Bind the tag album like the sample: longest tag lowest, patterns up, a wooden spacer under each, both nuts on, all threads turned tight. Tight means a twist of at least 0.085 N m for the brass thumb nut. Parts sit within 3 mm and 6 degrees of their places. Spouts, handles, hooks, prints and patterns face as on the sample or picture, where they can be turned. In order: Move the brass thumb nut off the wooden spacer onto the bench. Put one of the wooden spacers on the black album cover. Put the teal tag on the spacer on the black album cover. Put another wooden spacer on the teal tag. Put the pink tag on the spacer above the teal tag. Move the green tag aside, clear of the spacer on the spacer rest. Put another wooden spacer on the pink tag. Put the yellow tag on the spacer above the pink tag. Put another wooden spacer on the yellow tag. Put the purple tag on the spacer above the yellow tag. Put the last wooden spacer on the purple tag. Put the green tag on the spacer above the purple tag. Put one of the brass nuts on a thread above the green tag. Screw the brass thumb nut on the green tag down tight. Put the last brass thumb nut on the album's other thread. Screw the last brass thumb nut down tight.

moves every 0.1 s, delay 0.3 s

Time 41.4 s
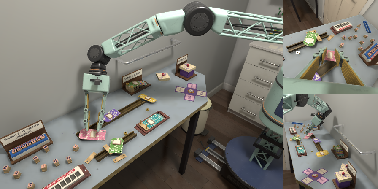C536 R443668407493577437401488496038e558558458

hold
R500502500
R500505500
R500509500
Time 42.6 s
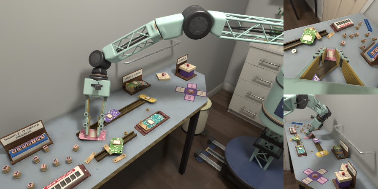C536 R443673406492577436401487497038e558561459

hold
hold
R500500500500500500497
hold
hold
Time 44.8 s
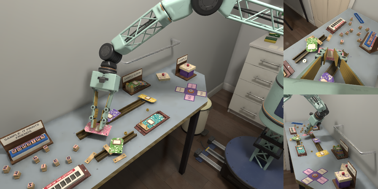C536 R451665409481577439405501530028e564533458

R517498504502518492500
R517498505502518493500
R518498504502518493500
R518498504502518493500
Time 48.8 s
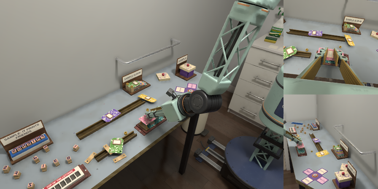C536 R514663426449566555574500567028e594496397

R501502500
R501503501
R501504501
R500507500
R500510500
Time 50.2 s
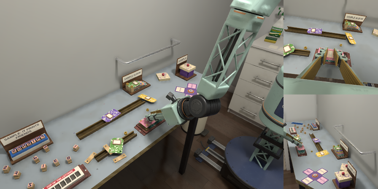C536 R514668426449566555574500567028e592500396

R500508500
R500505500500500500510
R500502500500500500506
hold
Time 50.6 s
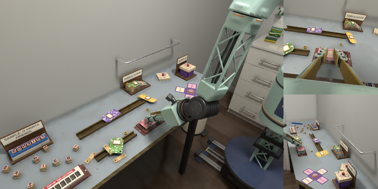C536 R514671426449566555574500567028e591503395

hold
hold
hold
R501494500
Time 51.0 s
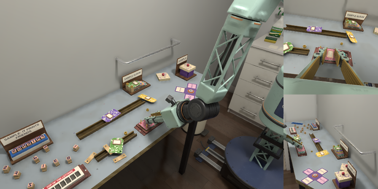C536 R514672426449566555574500567034e591504395

R500488500
R498477498499499501500
R494473495498497501500
R487477489497492500500
R478489482496488498504
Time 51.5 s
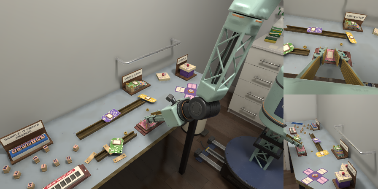C536 R514669426449566555574500567034e592501396

R472498477495485497500
R469502475495483497500
R468504474495482497500
R468505474496481497500
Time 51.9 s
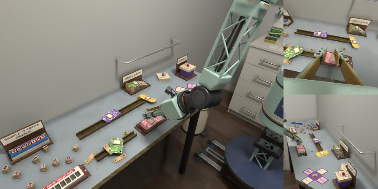C536 R509661422444568547567503574034e595493400

R469503474496481497500
R469504474496480497500
R468504473497480498500
R468504474498480498500
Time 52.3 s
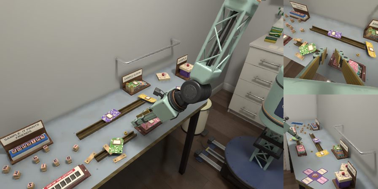C536 R496662411439573530547504588038e593493405

R469504475499481498500
R471504477499482498500
R477505481499486499500
R485506488499490500500
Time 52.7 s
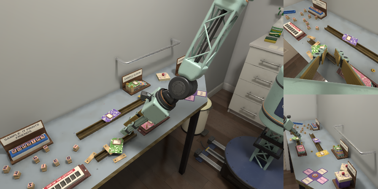C536 R481664399437577510520504598038e589497411

R492504494
R497503498
R499501499499499500500
hold
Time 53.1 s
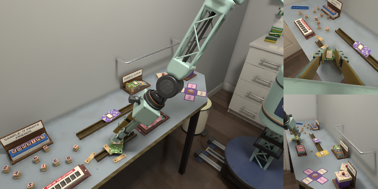C536 R473666393438578499503503600038e586500413

hold
hold
R500503500
R500506500
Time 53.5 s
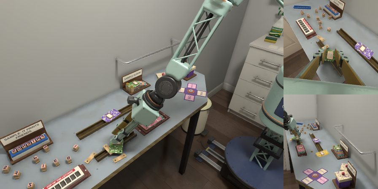C536 R473667392438578498502504600038e585500413

R499510500
R499511500
R500510500
R500506500
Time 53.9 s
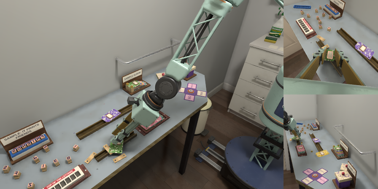C536 R473668392438578498502504600038e585501413

hold
hold
R500500500500500500489
hold
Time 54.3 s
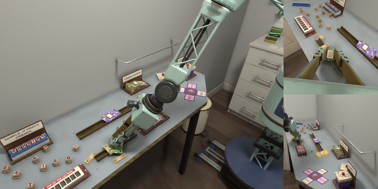C536 R472672392438578498502504600038e583504413

hold
hold
hold
hold
R500498500
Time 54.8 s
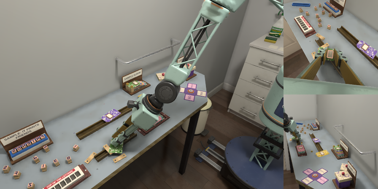C536 R472672392438578498502504600027e583504413

R500496500
R501492501
R503490503
R506492507501500499500
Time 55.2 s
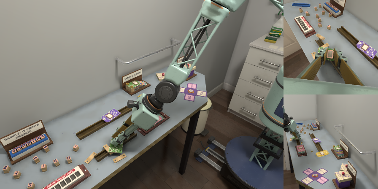C536 R472671392438578498502504600027e584504413

R510496511502501498500
R511498514503501497500
R511498514502500497500
R508501510502500498500
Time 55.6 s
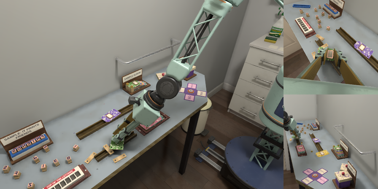C536 R475668395439579499502503600027e585500414

R505503506
R502505502501501499500
R501506502
R500508500
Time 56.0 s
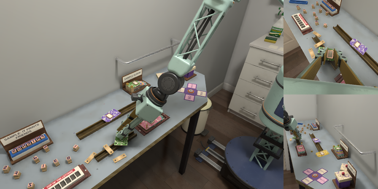C536 R478668399441581501502500600027e586498416

R500508500
R500506500
R500505500
hold
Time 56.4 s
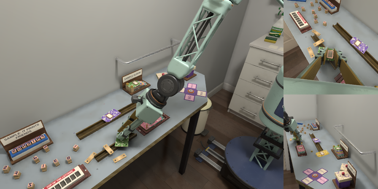C536 R478670399441581502503500600027e585499415

R500501500
hold
hold
R500500500500500500507
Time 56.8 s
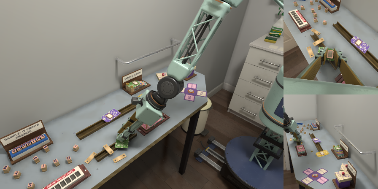C536 R478672399441581502503500600027e584501415

hold
hold
hold
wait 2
R500498500
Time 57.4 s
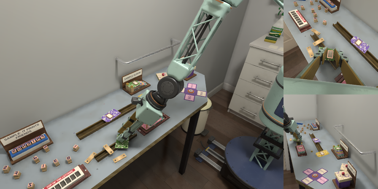C536 R478672399441581502503500600035e584501415

R500496500
R500492499500498500500
R498490498501497499500
R495491495502493498500
R493495492503489496534
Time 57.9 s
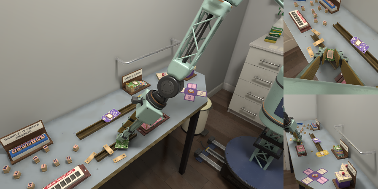C536 R478670399441581501502500600035e585500415

R492498492503487496500
R492498491502488497500
R493499491501488497500
R491498489498487496500
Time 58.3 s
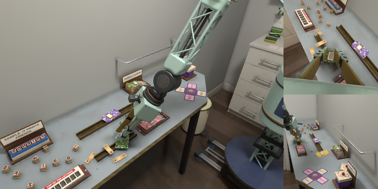C536 R476668397445583497489496599040e585499417

R489498488494486495500
R487497489493486497500
R487496488495485500500
R487495487496484503500
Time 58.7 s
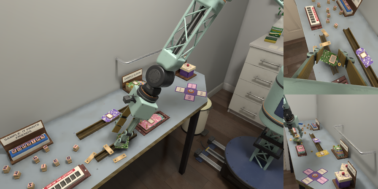C536 R474668393450586488473497596069e584500420

R486496488496483505500
R487497488496483506500
R487497488496484507500
R489499490496486507500
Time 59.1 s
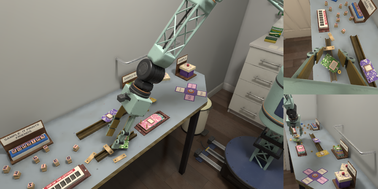C536 R469667388454584472450502587069e580503427

R492502493496490506500
R495504496497495504500
R498504498
R500502500
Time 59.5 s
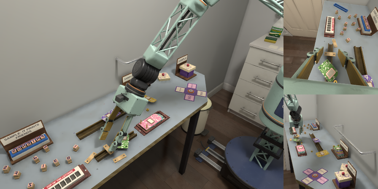C536 R464666384454579459434500575069e577508431

R500501501500500500500
hold
hold
hold
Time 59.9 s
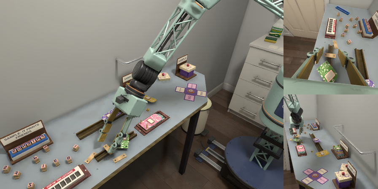C536 R464668383453578458433500574069e576509431

R500502500
R500505500
R500510500
R501512500
R501510500
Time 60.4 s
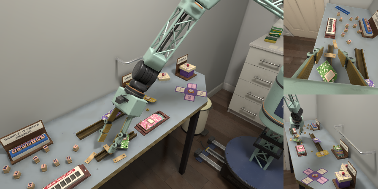C536 R464669383453578458433500574069e576510431

R500506500
R500503500
R500501500
hold
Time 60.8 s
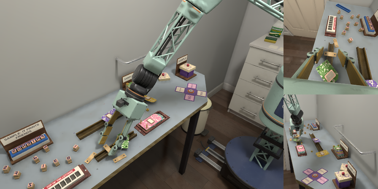C536 R464672383453578458433500574069e574512431

R500499500500500500487
R500500500
hold
hold
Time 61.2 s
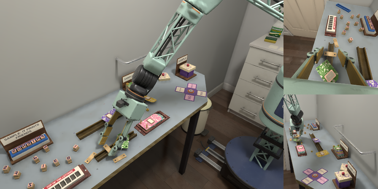C536 R464673383453578458433500574067e574513431

R500500500500500500495
hold
hold
R500498500
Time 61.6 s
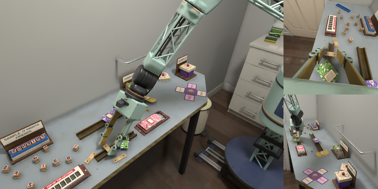C536 R464673383453578458433500574058e574513431

R501495501
R504491504500499501500
R509488509
R521488519500499499500
R532489529
R540491536499499498500
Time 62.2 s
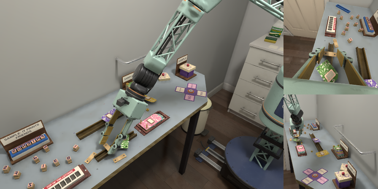C536 R465671384453577458433500574058e575511432

R542492538499498498500
R543493538
R544492538
R543492538
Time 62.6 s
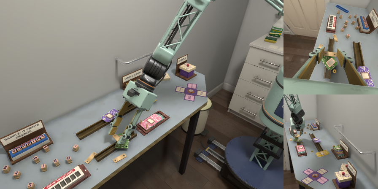C536 R478665397452577457433500574058e581498441

R541493536501500498500
R532495528501500499500
R522499518
R511504509
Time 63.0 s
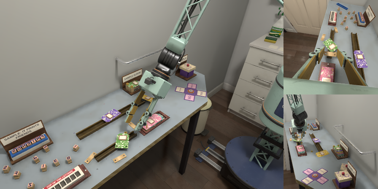C536 R494662411453577457432500574058e585490450

R504509503
R500509500500500499500
R500506499
R500502500
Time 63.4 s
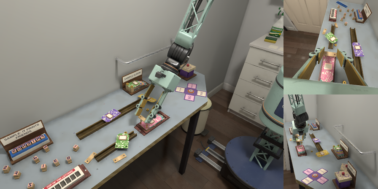C536 R504661420453577457432500574058e588487456

R500501500
hold
hold
R500501500
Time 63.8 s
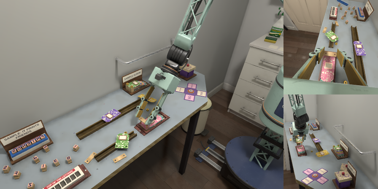C536 R504663420453577457432500574058e587488456

R500502500
R500503500
R501504500
R501507500
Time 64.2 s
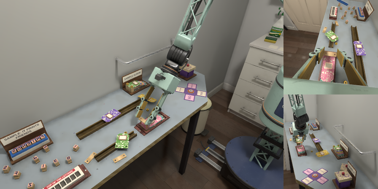C536 R504664420453577457432500574058e586488456

R500510500
R499509500
R500507500
hold
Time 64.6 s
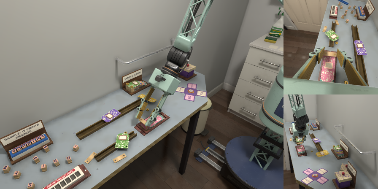C536 R504666420453577457432500574058e586489456

hold
hold
R500501500
R500503500
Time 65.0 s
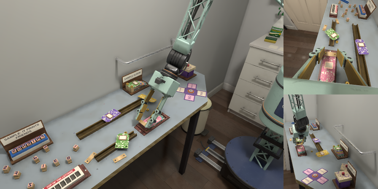C536 R504669420453577457432500574058e584492456

R500506500
R500508500
R499507500
R500504500500501500510
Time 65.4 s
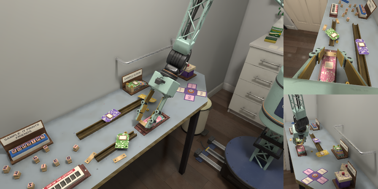C536 R504669420453577457432500574058e584492456

R500501500500501500506
hold
hold
hold
